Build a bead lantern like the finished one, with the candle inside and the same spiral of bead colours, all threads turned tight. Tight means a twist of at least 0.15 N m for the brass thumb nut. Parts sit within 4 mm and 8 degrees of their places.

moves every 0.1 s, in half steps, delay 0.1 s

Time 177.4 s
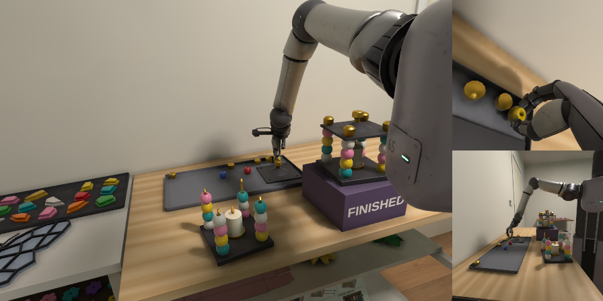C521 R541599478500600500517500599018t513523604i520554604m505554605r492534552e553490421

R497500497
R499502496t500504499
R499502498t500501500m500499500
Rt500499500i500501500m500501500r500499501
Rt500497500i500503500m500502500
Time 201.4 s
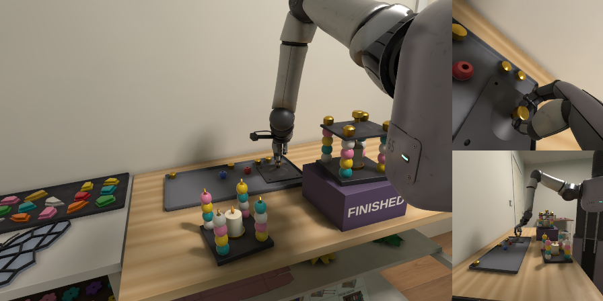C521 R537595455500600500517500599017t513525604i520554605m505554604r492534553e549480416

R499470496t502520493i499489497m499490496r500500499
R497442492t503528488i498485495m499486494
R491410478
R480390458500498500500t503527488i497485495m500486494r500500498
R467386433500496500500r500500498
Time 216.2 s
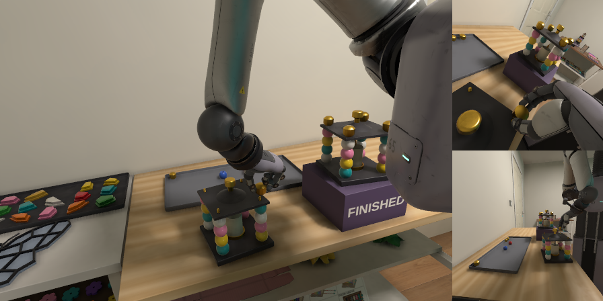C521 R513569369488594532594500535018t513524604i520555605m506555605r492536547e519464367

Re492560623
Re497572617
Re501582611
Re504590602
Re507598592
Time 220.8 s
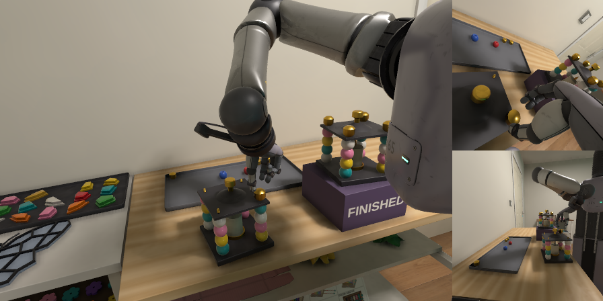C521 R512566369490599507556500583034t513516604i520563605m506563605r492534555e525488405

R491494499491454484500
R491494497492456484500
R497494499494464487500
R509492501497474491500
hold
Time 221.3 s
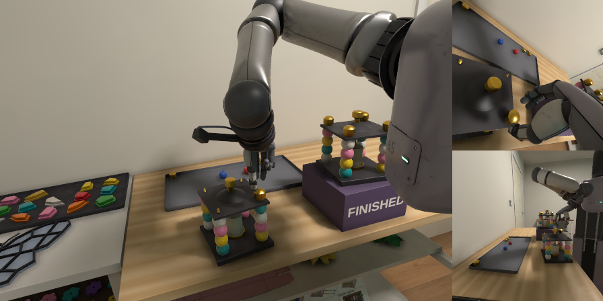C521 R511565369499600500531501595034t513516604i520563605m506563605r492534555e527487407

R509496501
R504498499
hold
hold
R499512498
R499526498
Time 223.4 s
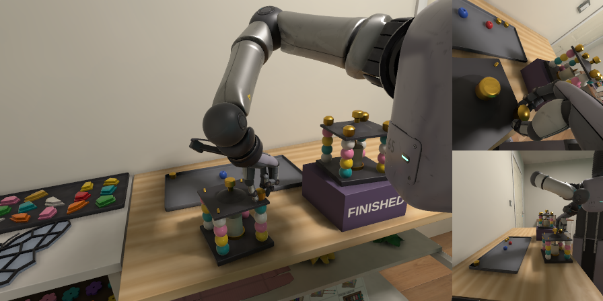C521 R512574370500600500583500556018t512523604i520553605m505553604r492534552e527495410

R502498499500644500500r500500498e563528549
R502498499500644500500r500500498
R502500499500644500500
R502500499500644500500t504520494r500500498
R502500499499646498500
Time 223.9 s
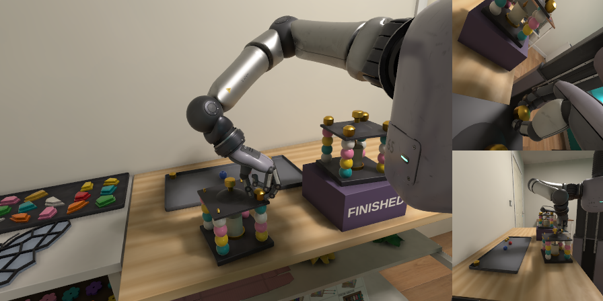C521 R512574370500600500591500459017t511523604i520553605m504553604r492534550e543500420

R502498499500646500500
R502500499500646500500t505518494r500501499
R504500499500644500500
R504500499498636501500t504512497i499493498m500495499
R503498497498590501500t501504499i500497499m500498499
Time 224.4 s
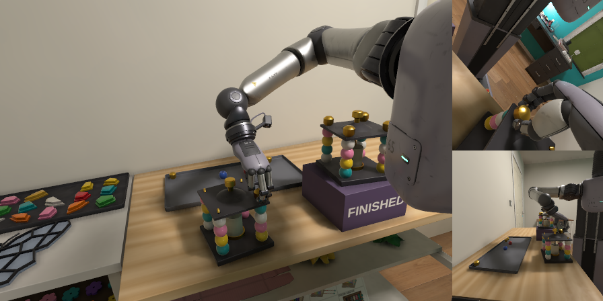C521 R512574370500600501512501401017t511524604i520554606m504554605r492535548e570509427

R503498497498534501500t500499500i500501500m500500499r500499501
R501500497500460500500t500497500i500502500m500501499
R501500497503406501500t501497500i500503500m500502500e398450498
R499500498501370502500t500496500i500504500m500503500
R499498496500356500500t501494500i500507500m501507500r500500503
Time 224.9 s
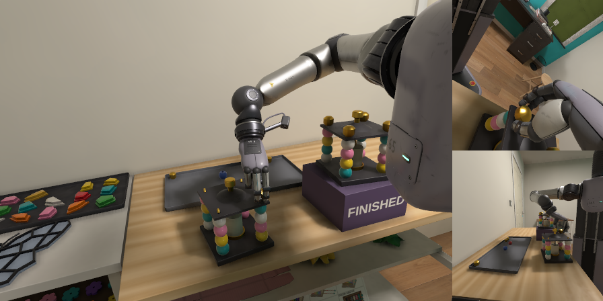C521 R513574370500600501514501401024t511521604i520557606m504557605r492534549e564506426

R499498496498352501500m501508500r500500504
R498498494498350501500t502497500m501504500r500500505
R499498496499352498500
R499498496500352500500r500500502
R501498497500352500500r500500501e412478443
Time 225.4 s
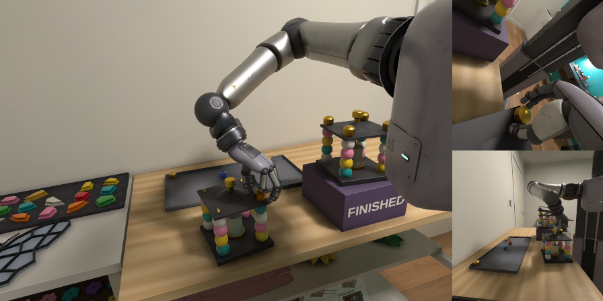C521 R512574370500600500592500462035t512516604i520563606m505564605r492534554e537498417

R501498497500352500500r500500501
R501498497500352500500
R499498498502352499500t500503500i500494499m500496500e452482457
R499498498502352499500t500510500m500489500
R499498498502360499500i500494500
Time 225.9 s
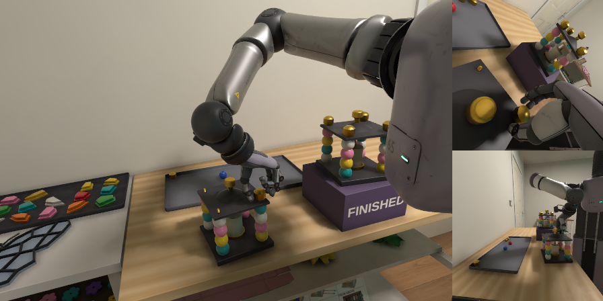C521 R512574370499600500579500561031t513517604i520560605m505562605r492534555e525494408

R501498497500400500500t500503500i500496500m500495500
R503498497499444498500t500497500i500496500
Rt500503499i500499499m500498499
R499500498500494500500t501512497i499496499m500494498r500500498
Rt501515497i499495499m500493498
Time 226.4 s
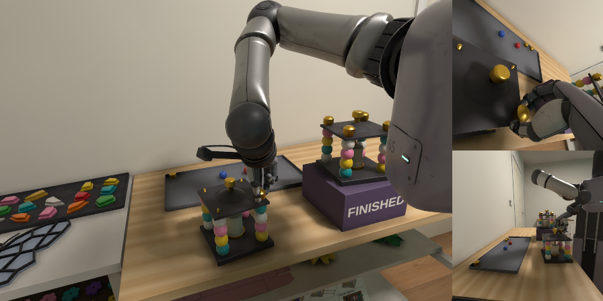C521 R512574370500600500535500594021t513521604i520555605m505554605r492534555e524491406

Rt501513497i499495499r500500497
Ri499494499m499493498
Rt501512497i499494498r500500498
Rr500500498
R500500500r500500498
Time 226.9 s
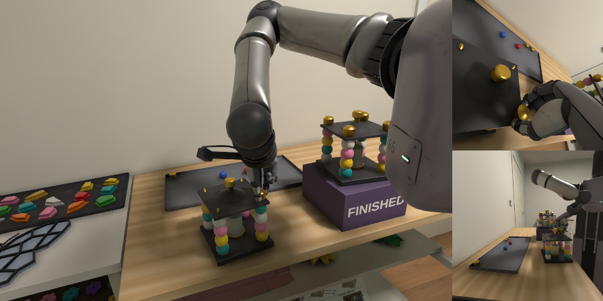C521 R512574370500600500535500594018t512523604i520554605m505553605r492534551e524491406

hold
Rt502513496r500500498
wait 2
R502500499500508500500m500494497r500501499
R502500499500522500500t502515496m500493497
R500500500500556500500t502517495i499493498r500501499
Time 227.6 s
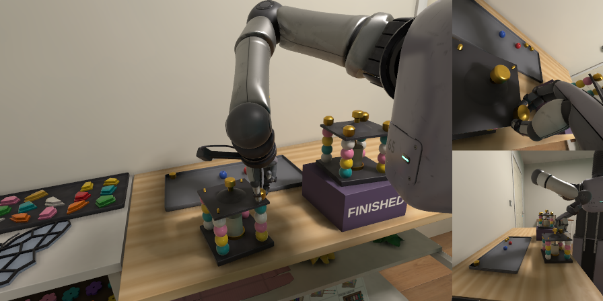C521 R512574370500600500537500593018t513523604i519554605m505552605r492534548e524492406

R500500500500588500500t502518495m500492497
R500500500500614500500t502519494i499492498r500501499e519524525
R500500500500626500500i499493498
R502500499502630499500m500492496
R500500500502630499500
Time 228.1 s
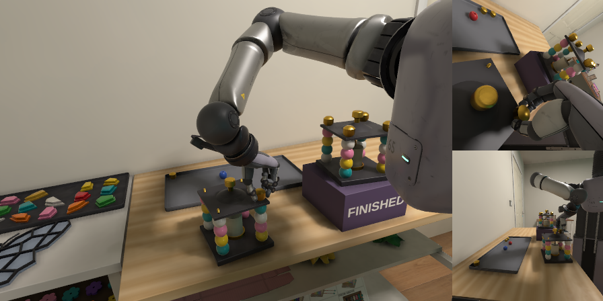C521 R512574370499600500586501551017t512523604i519554605m505552605r492536547e526495409

R502500499501632497500
R503500501499632498500
R503500501500632500500
R503500501500632500500
R503500501500632500500e607532549
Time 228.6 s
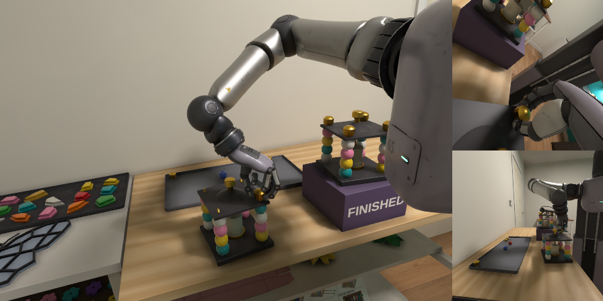C521 R512574370500600500589501455017t510523604i519554605m505553605r492536547e541499419

R503500501500632500500
R503500501499630498500t506518494m500490496
R503500501499630498500
R503500501499632498500
R504500499500624500500t504513497i499494499m500492497
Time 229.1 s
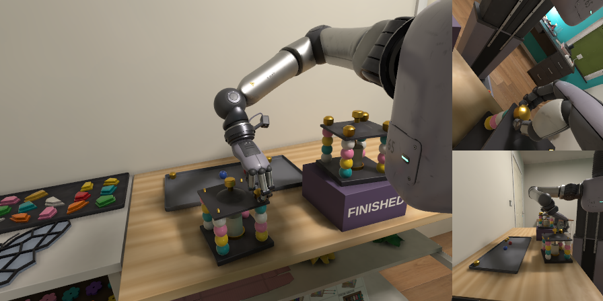C521 R512574370500600501518501402017t511525603i519555605m505554605r492536547e565507426

R504500499498584501500t501504499i500497499m500497499
R504500499498530501500t499499500i500500499m500501500
R504500499500460500500t499497500i500501500m500501500
R502500499500406500500t500496500i500503500m500502500
R501500497500370500500t500495500i500504500m500503499e361438487
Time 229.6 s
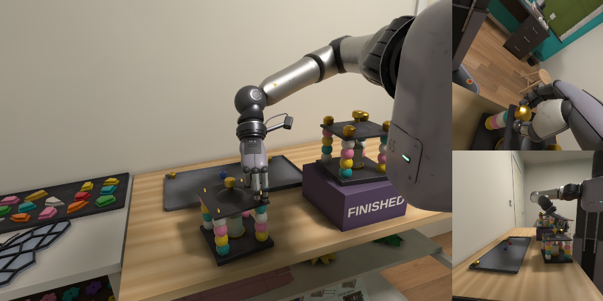C521 R512574370500600500497500400022t510523604i520557605m505557606r492536547e575512427

R499498496499356498500t501494500i500506500m500506499r500499504
R498498494497352499500t502495500m500506499r500498505
R498498494497352499500t502497501m500504500r500498505
R499498496497352499500m500501500r500499505
R499498496500352500500e398478447
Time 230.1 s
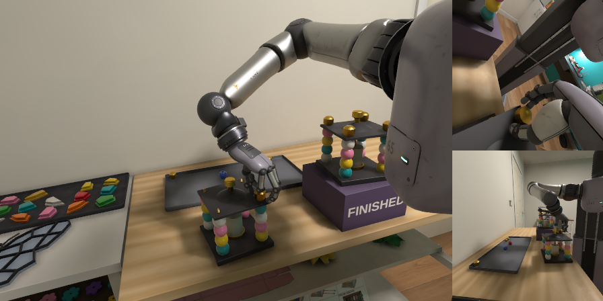C521 R512574370500600500588500453035t512516604i520563605m505564605r492533553e542499420

R499498498500352500500
R501498497500352500500t501500500
R501498497500352500500
R501498497500352500500t501505500i500497500m500497500
R499498498500352500500t500505500i500490500m500489500
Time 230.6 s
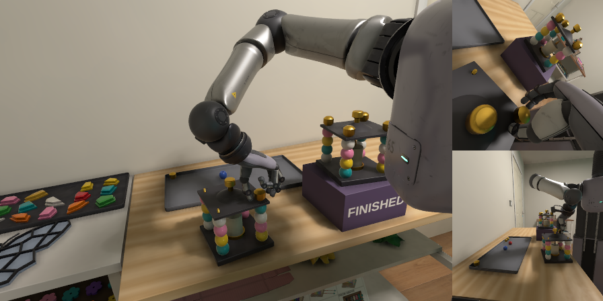C521 R512574370500600500585500553034t513517605i520562605m505563605r492533555e527494409

R499498498500362500500t500505500e482480477
R501498497502408499500t500504500i500496500m500496500
R501498497502466499500t500502500
R501498497500538500500t500508498i500498499m500499499r500500499
R501500497500594500500t500514496i499495498m500495498r500500497
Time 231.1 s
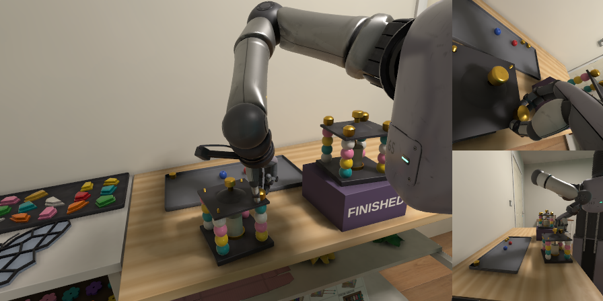C521 R512574370500600500546500589022t513521605i520555605m505556605r492533555e524492406

R501500497500630500500t500508498i500497499m500497499
R502500499500644500500t502509497i499497499
R502498499500650500500t503511497i499496499m500497499r500500498
R502498499500650500500t503513497i499495499r500500498e561528551
R502498499499650498500t504515496i499494499m500496499r500500498
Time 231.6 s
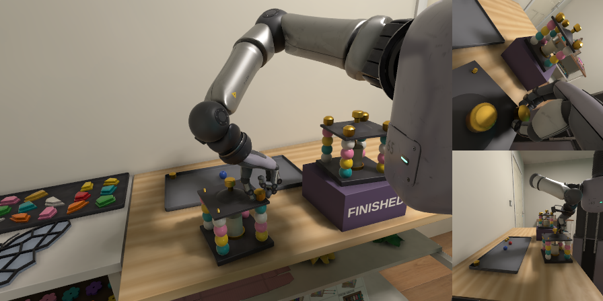C521 R512574370499600500599501514018t511523604i519554604m505554604r492534551e531496413

R502498499499650498500t504517495i499493498m500495498r500500498
R503500501499652498500m499494498r500500498
R503498501500652500500t505519494i499491497m499492497
R503498501500652500500r500501498
R502498499500650500500i499490497
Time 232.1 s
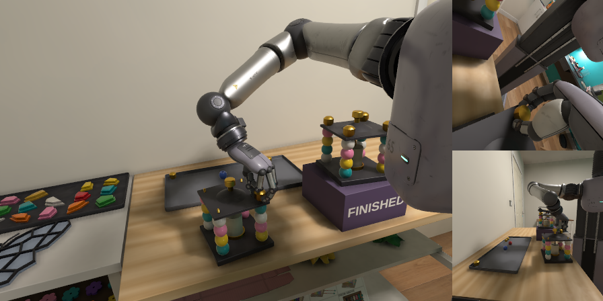C521 R512574370499600501561501421017t511524604i520554605m504554604r492534548e552502424

R502500499499650498500
R502500499497642499500t504513496i499492498m500493498
R502498499497596499500t501504499i500497499m500497499
R502498499498538501500t500499500i500500499m500501500
R502500499500464500500t500497500i500502499m500502499
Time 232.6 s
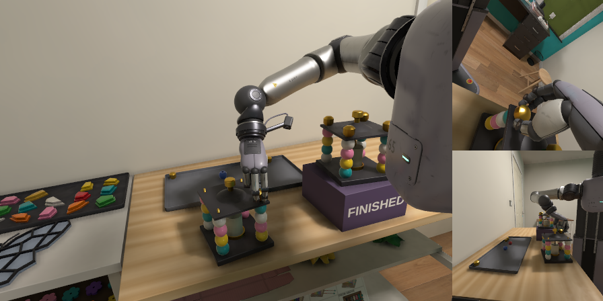C521 R512574370500600500486500401019t510524604i520555605m504556605r492535547e576512426

R499502498500408500500t501496500i499503500m500502499e405450500
R499500498500372500500t500495500i499504500m500503499
R499498496497358499500t501494500i500506500m501505500r500499504
R498498494497352499500t501495501i500505501m501505501r500499505
R500498494499352498500r500500506
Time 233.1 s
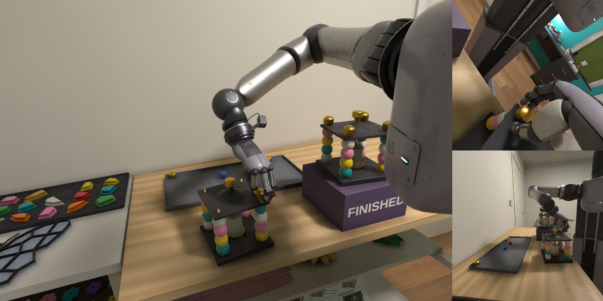C521 R513574370500600500561500421032t511517604i520562605m505562605r492534550e552502424

R499498496500352500500t501498501m500501501r500500504
R499498496500352500500r500500503e398478447
R499498498499352498500t501500500
R501498497499352498500
R501498497500352500500
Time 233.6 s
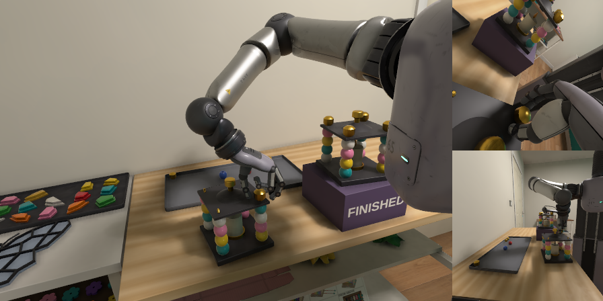C521 R512574370500600500599500514035t512516605i519563606m505563606r492534555e531496413

R501498497500352500500t500505500i500495500m500495500
R499498498500352500500i500494500m500494500
R499498498500360500500t500505500i500494500m500494500e482480477
R499498496500400500500t500505500i500494500m500494500
R501498497500444500500t500503499i500498499m500499499
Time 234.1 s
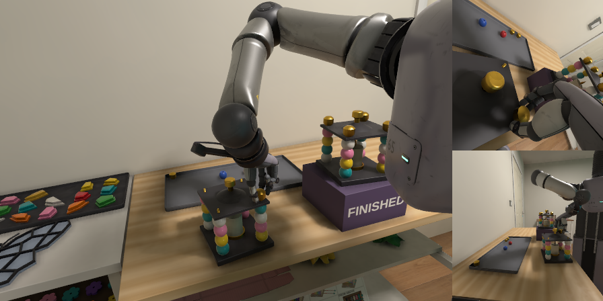C521 R512574370500600500549500587025t513520605i519557606m505557606r492534555e525492407

Rt501508498i500496498m500497498r500500499
Rt501514496i499494498m500495497r500500497
Rt501513496m500496498
Rt501514496m500496499
R504498499502506499500t501516495i499493498m500495498r500500498
R504498499502514499500t501517494r500500498
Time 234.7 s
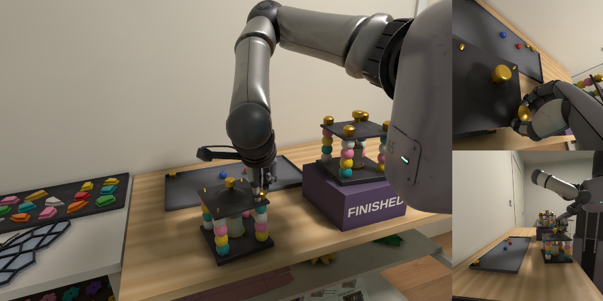C521 R512574370500600500534500594019t513523604i519554605m505554604r492534552e524491406

R504498499500538500500t501519494i499491497m500493498r500500498
R504498499500574500500r500500498
R504498499500604500500r500500498
R504498499500622500500
R504498499500630500500
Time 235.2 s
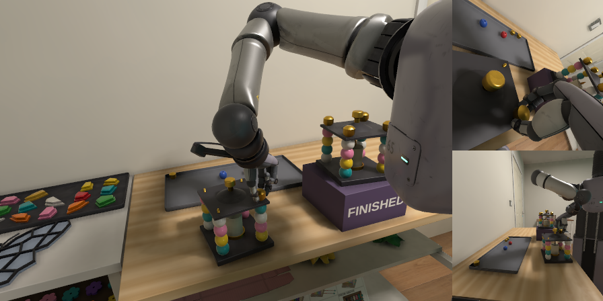C521 R512574370500600500569500573018t513523604i519553605m505553604r492534549e525493408

R504498499500632500500i499492498r500501499
R504498499500634500500e556522547
R504498499500634500500
R503498497500634500500
R503498497499634498500t503520494r499501499
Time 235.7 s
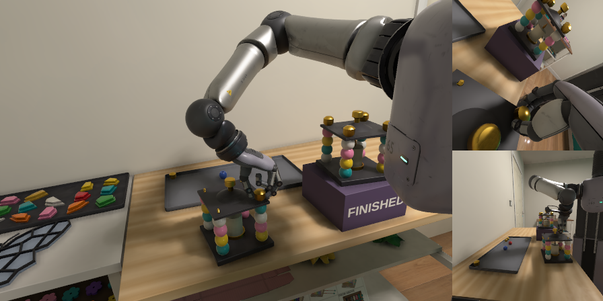C521 R512574370499600500600501490017t511522604i519552605m505553604r492535548e536497416

R503498497499634498500
R502498499499634498500
R502498499500634500500
R502498499500634500500t505519494m500492497r500501500
R501498497500632500500
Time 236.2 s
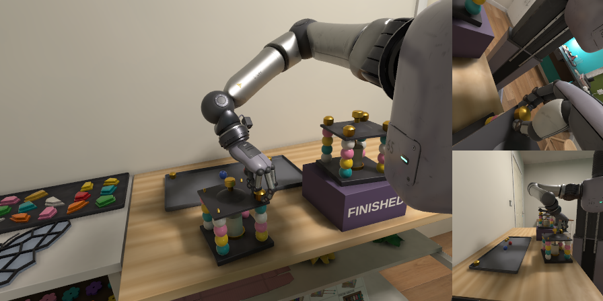C521 R512574370500600501553501415017t510524604i520553605m505554605r491536547e558503425

R501498497497632499500
R501498497497606499500t503509498i499496499m500495498
R501498497497562499500t499500500i500499500m500499500r500499500
R501498497498496501500t500498500i500501500m500501500
R499500498500434500500t500497500i500502500m500502500e429458502
